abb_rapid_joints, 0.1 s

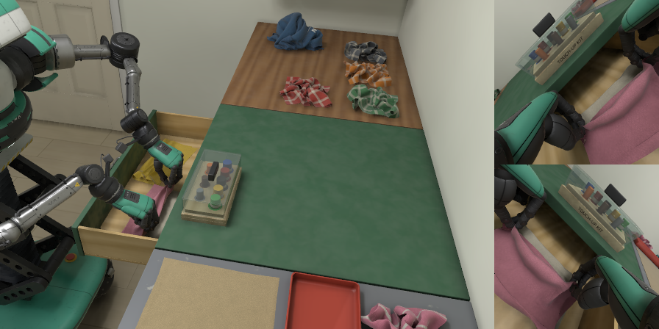R joints 58 45 -63 118 28 -72 54, 522 -93 766, 6 0 -100, 98 21 6, 0, tips 18 45 121, 24 58 125, 5 53 124, -10 43 56, -22 42 51. L joints 93 48 -101 115 36 -60 73, 537 97 766, 7 0 -100, -98 21 -7, 0, tips 16 -33 123, 22 -46 124, 6 -43 123, -10 -43 56, -22 -42 51. Torso joints 168. Base. Camera 907 -898 1643, -11 79 -60, 98 17 5
T_ROB_R: MoveAbsJ [57.9,45.3,-62.8,117.9,27.7,-72.3,54.2], vmax, fine, tool0;
T_ROB_R: g_MoveTo 0.0;
T_ROB_R: Set_thumb [18.0,45.1,121.1];
T_ROB_R: Set_index [23.6,58.0,125.3];
T_ROB_R: Set_middle [5.4,53.4,124.3];
T_ROB_R: Set_ring [-10.0,42.6,56.1];
T_ROB_R: Set_little [-21.8,41.8,51.3];
T_ROB_L: MoveAbsJ [93.2,48.3,-100.8,115.5,35.9,-59.7,72.8], vmax, fine, tool0;
T_ROB_L: g_MoveTo 0.0;
T_ROB_L: Set_thumb [16.1,-33.0,123.2];
T_ROB_L: Set_index [22.0,-46.2,124.3];
T_ROB_L: Set_middle [5.7,-43.2,123.5];
T_ROB_L: Set_ring [-10.1,-43.4,55.7];
T_ROB_L: Set_little [-21.8,-41.6,51.0];
Set_torso [168.2];
Set_base [0.0,0.0,0.0];

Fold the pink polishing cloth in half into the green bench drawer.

T_ROB_R: MoveAbsJ [56.9,45.3,-63.4,117.3,24.5,-70.3,54.9], vmax, fine, tool0;
T_ROB_R: Set_thumb [18.7,62.5,112.9];
T_ROB_R: Set_index [20.7,44.0,120.0];
T_ROB_R: Set_middle [5.2,43.5,118.9];
T_ROB_R: Set_ring [-10.2,42.8,55.7];
T_ROB_R: Set_little [-21.2,41.2,51.6];
T_ROB_L: MoveAbsJ [91.9,48.1,-101.1,114.9,32.0,-58.7,74.4], vmax, fine, tool0;
T_ROB_L: Set_thumb [17.7,-56.1,114.2];
T_ROB_L: Set_index [18.7,-33.8,118.5];
T_ROB_L: Set_middle [4.4,-33.9,117.3];
T_ROB_L: Set_ring [-10.2,-43.7,55.4];
T_ROB_L: Set_little [-21.3,-41.0,51.7];
Set_base [0.1,0.0,0.0];
